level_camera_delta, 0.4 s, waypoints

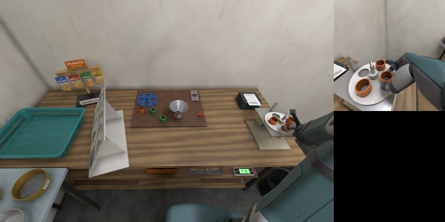R 597 568 437, -3 77 64, 100 0 5, 19, tips 15 23 124, 15 70 125, 6 45 62. Base. Camera 729, 0 72 69, 100 0 0

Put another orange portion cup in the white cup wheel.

R500500500500500500507t500494500i500506500m500500501 B500500500
